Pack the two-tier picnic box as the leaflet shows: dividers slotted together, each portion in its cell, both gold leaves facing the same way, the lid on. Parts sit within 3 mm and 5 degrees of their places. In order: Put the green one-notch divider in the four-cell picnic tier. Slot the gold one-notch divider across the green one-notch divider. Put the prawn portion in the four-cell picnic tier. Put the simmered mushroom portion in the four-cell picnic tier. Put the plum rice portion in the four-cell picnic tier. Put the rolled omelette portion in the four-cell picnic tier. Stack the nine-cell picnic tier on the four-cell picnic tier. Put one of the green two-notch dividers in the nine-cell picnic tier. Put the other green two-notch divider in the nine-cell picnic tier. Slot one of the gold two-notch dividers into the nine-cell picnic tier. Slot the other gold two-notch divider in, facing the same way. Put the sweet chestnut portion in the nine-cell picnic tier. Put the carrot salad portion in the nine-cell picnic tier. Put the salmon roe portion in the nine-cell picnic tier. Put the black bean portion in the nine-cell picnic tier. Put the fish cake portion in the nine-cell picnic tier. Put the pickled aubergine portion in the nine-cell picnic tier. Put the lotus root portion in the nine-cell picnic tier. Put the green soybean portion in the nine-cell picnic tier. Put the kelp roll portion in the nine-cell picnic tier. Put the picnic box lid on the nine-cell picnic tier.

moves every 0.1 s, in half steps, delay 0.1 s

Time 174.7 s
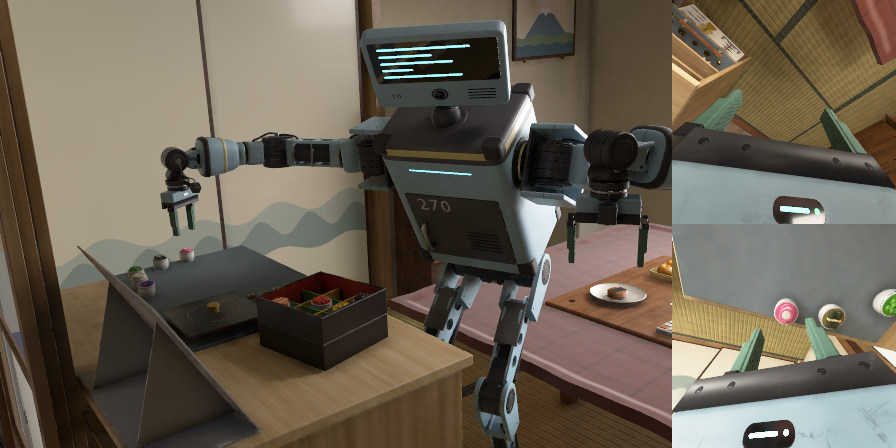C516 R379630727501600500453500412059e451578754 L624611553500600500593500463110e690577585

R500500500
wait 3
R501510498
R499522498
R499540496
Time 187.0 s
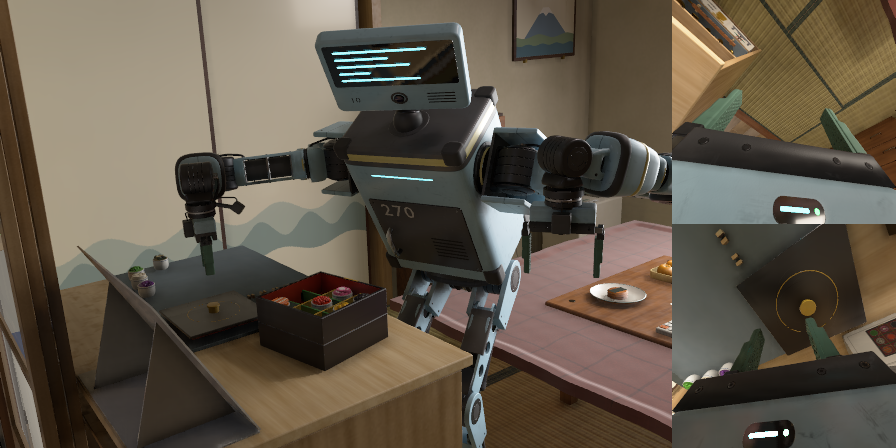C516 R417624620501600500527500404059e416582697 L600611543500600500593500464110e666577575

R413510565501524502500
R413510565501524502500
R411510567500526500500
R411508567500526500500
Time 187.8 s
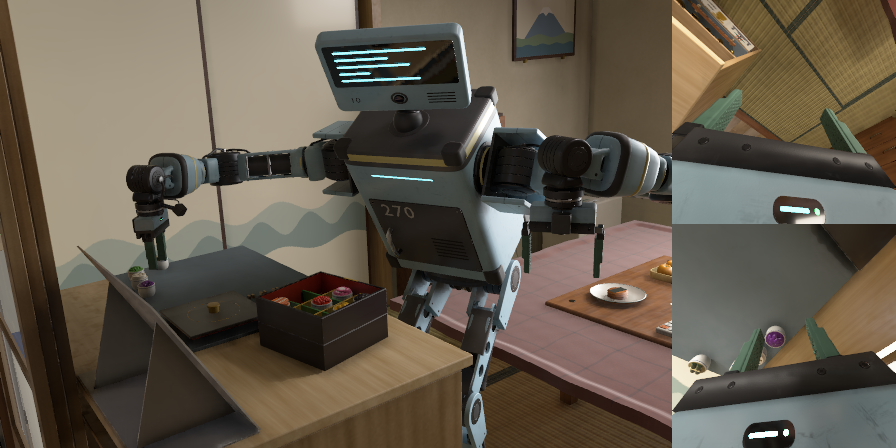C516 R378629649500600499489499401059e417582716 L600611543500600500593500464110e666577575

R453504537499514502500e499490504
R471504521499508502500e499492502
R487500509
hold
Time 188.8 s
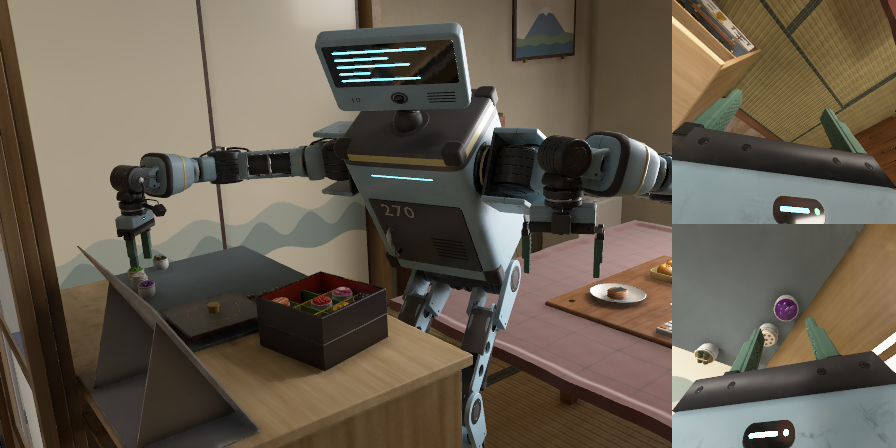C516 R367630658500600500478500402059e417581717 L600611543500600500593500464110e666577575

R501522496
R502540494
R500552492
R502554494
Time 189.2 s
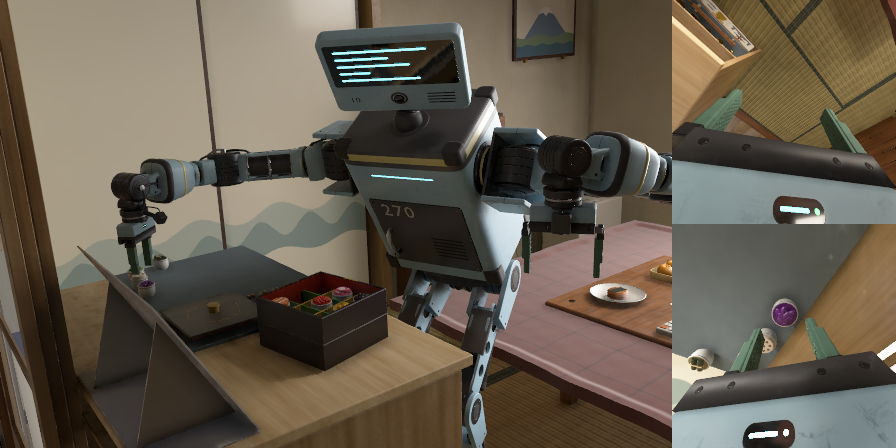C516 R367637657500600500478500402059e417584716 L600611543500600500593500464110e666577575

R501548498
R500534500
R500520500
hold
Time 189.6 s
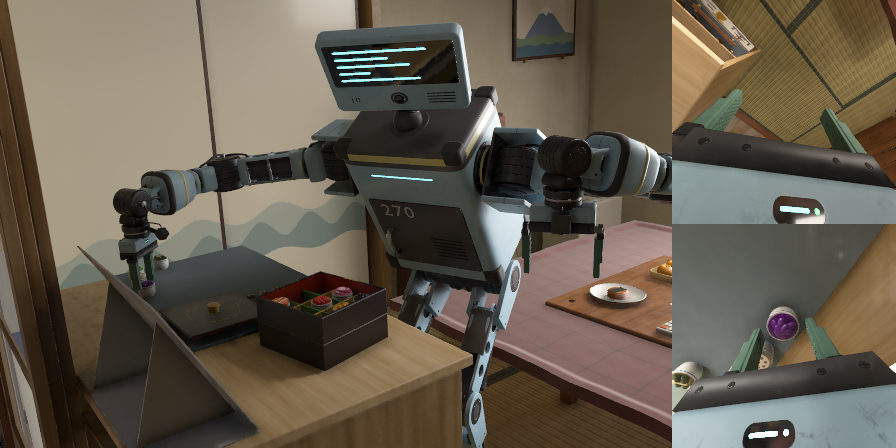C516 R367645657500600500478500402059e417586716 L600611543500600500593500464110e666577575

hold
R500500500500500500481
hold
hold
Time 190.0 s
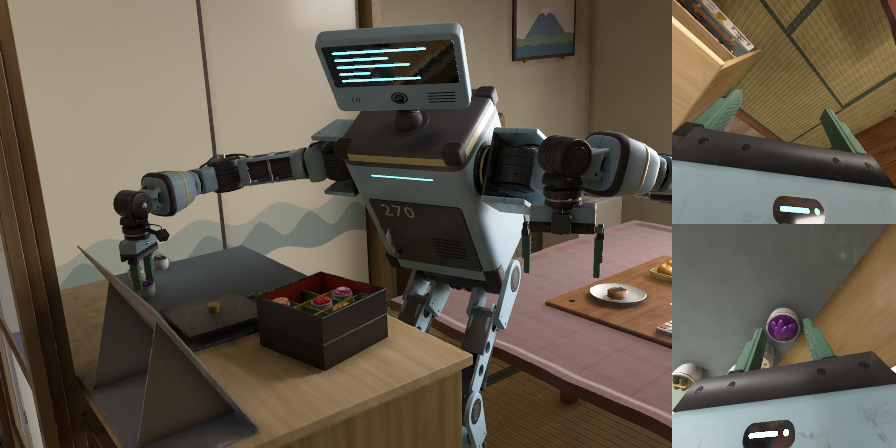C516 R367645657500600500478500402045e417586716 L600611543500600500593500464110e666577575

hold
hold
R500500500500500500496
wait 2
R500488500
R501472498
R501446498
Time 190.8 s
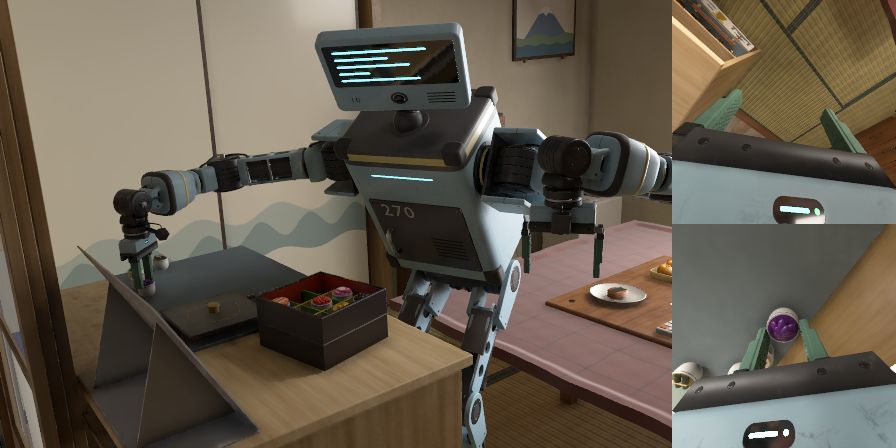C516 R367643656500600500478500402043e417585716 L600611543500600500593500464110e666577575

R503426497500502500500
R519420483500508500500
R543430466501514498500
R562454447501518498500
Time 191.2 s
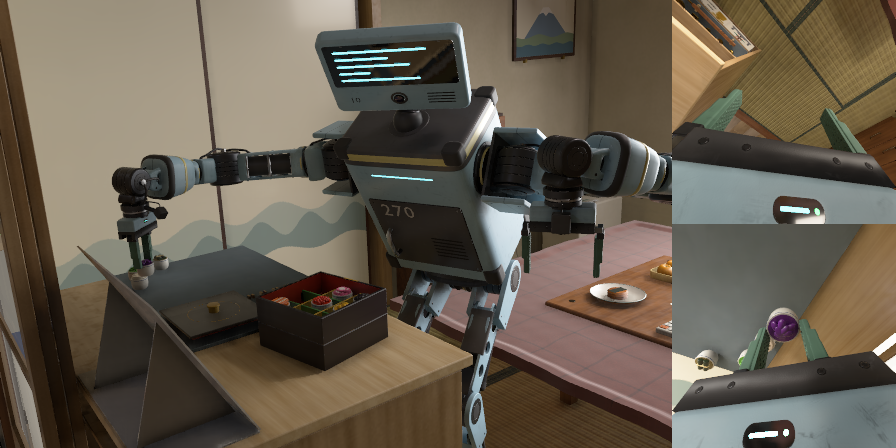C516 R372627653500600500472500404043e417581715 L600611543500600500593500464110e666577575

R576478436500522500500
R581490433502526501500e498496479
R581490433500526500500
R579490433500526500500
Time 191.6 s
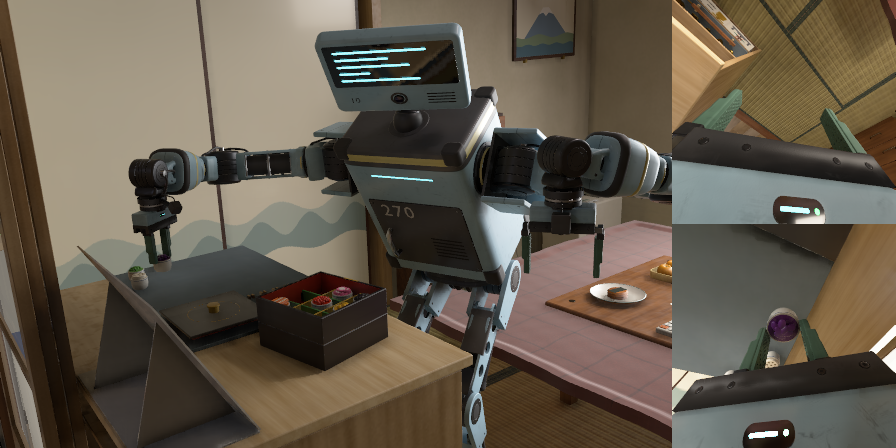C516 R389623639499600500455500410043e416581710 L600611543500600500593500464110e666577574

R581492433500526500500
R581492433500526500500
R581490433500526500500
R579488433498526499500
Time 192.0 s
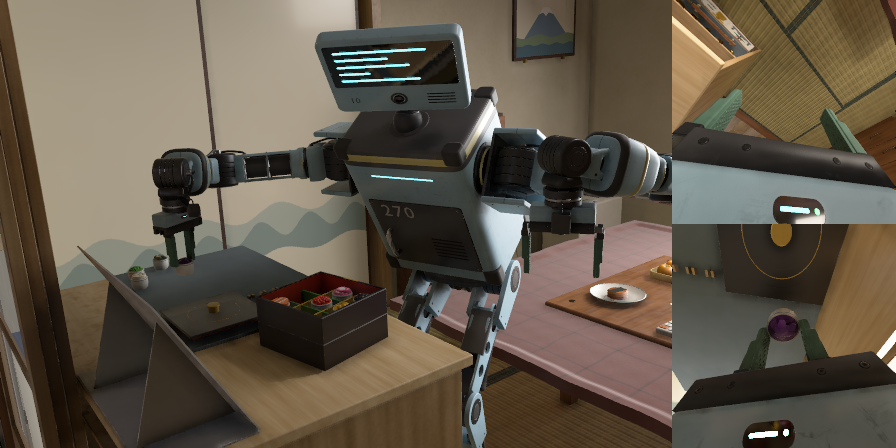C516 R406621624499600500439500421043e416581699 L600611543500600500593500464110e666577574

R579490433498524499500e504492439
R581490433501524498500
R581490431500526500500
R579490431500526500500
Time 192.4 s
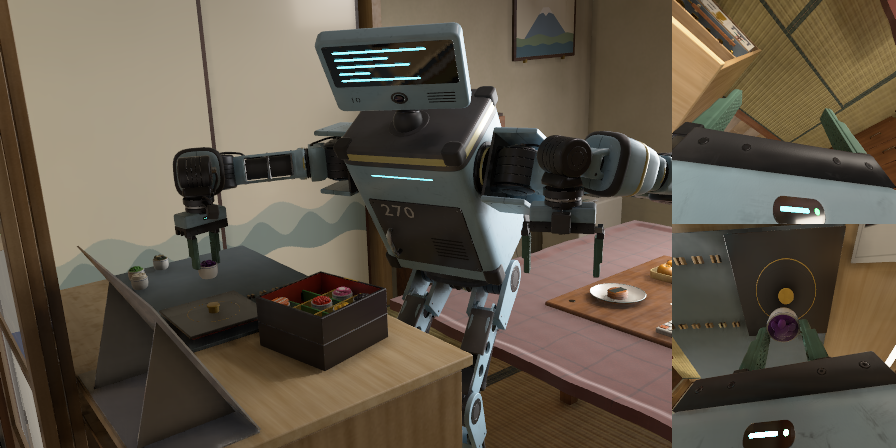C516 R422619611500600500427500432043e417580689 L600611543500600500593500464110e666577574

R581490433500526500500
R581490433500526500500
R581490433498526499500e530480423
R581494433498526499500e532470428
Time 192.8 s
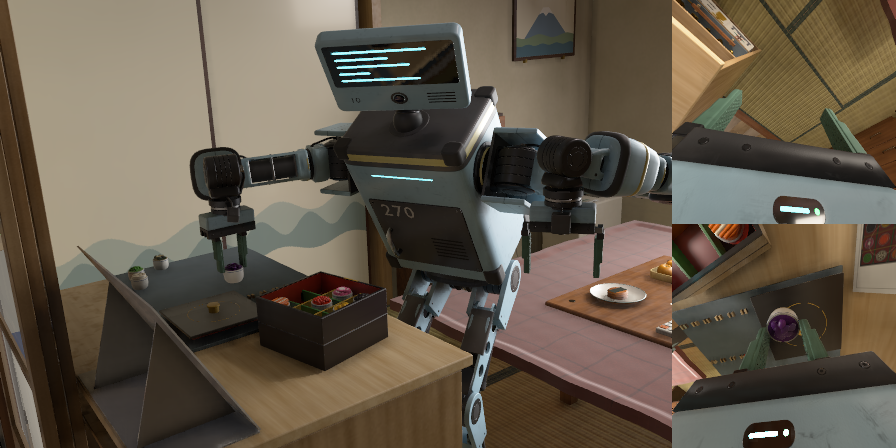C516 R439617596500600500415500448043e421580672 L600611543500600500593500464110e666577574

R579496433500526500500
R579498433500524500500
R579498433499524502500
R581500431498526501500
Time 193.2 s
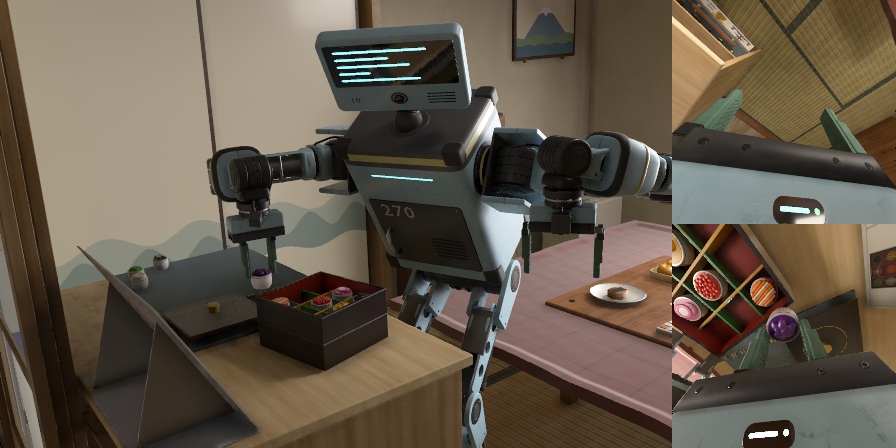C516 R459616579500600501406500467043e433575651 L600611543500600500593500464110e666577574

R581500433498526499500
R581498431500524500500
R579498433500524500500
R573500439498522499500
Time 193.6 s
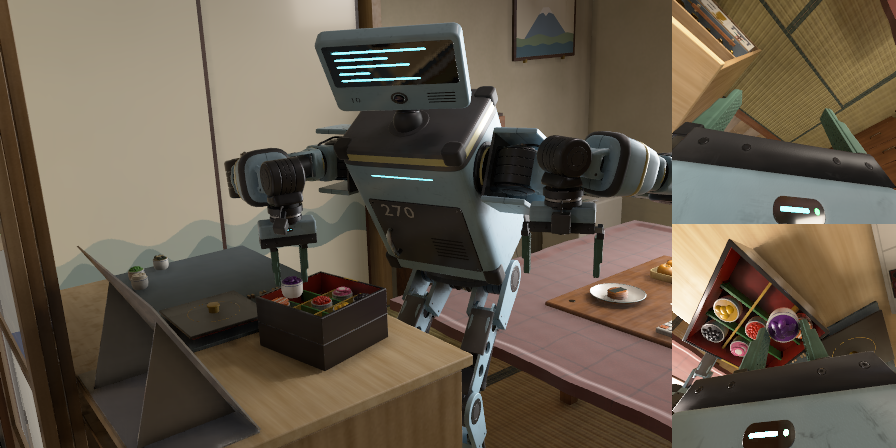C516 R477616565500600501401500486043e448574635 L600611543500600500593500464110e666577574

R559500450498518501500
R541500466499514502500
R527500478500508500500
R511500491
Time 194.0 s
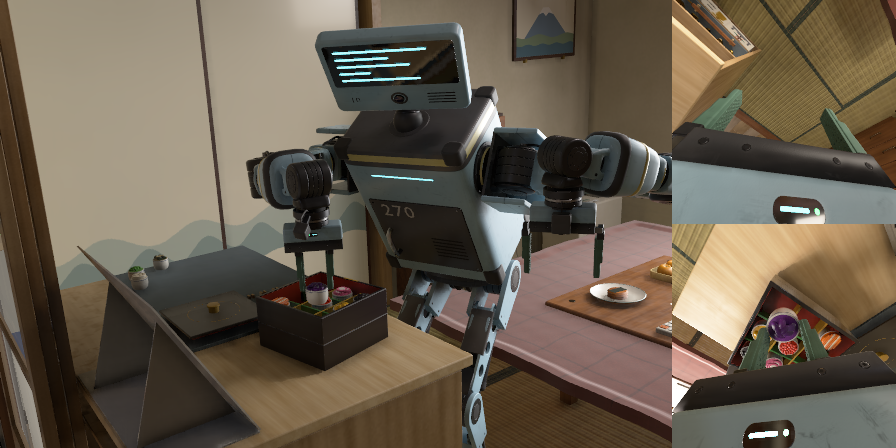C516 R486616557500600501400500496043e458573629 L600611543500600500593500464110e666577574

R503500497498500499500
hold
R499500502
hold
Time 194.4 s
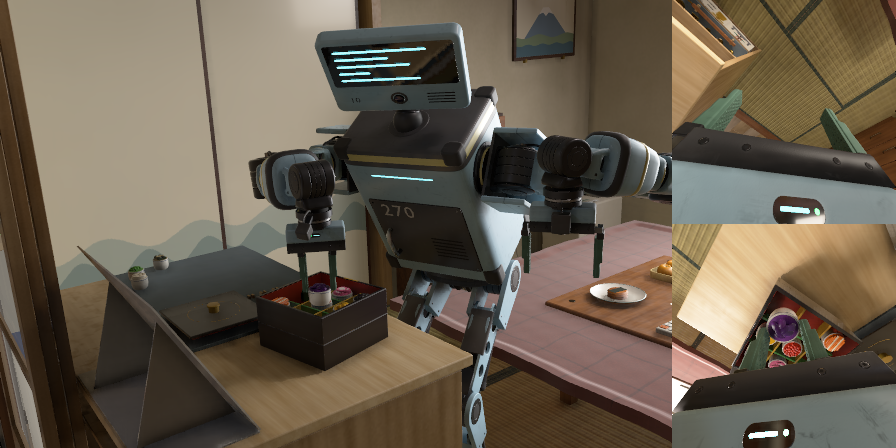C516 R487616556500600500400500497043e460573628 L600611543500600500593500464110e666577575

hold
hold
R500512500
R500526500
R500542500
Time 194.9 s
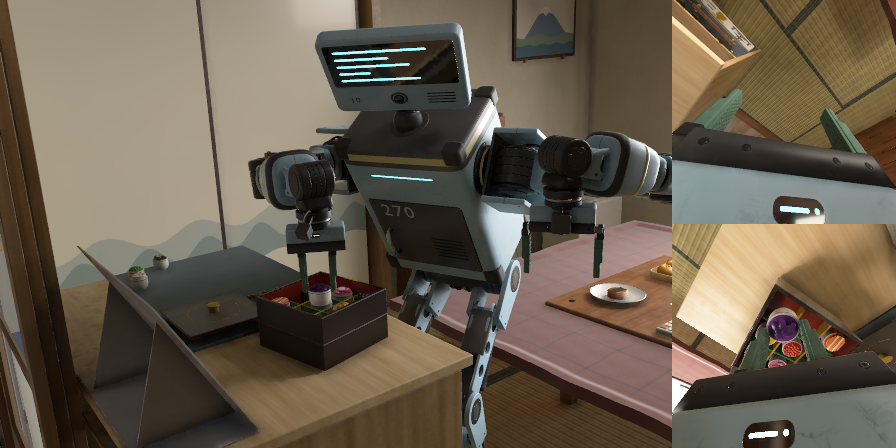C516 R487618556500600500400500497043e459575628 L600611543500600500593500464110e666577575

R501552498
R500550500
R500542500
R500528500
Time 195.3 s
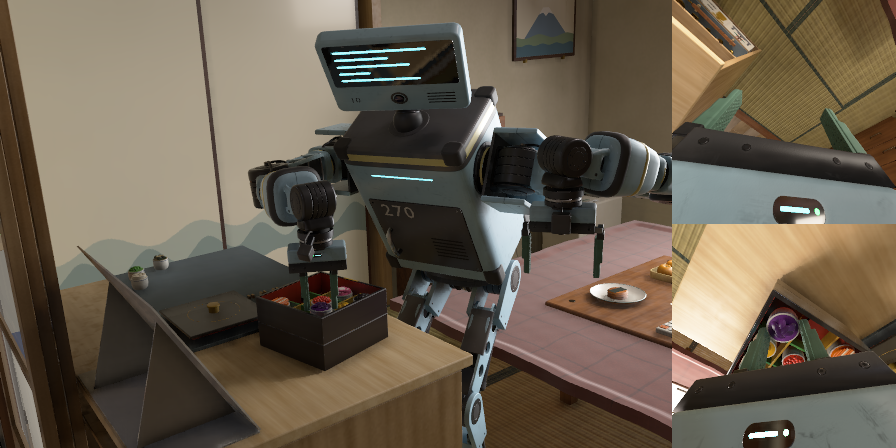C516 R487627556500600500400500497043e459579628 L600611543500600500593500464110e666577575

R500518500
hold
R500502500
hold
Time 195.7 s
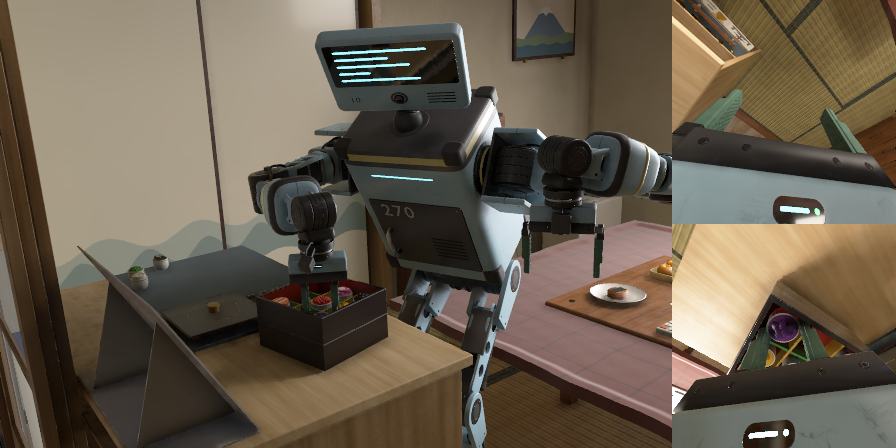C516 R487632556500600500400500497043e459582629 L600611543500600500593500464110e666577575

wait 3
R500500500500500500514
R500500500500500500506
hold
hold
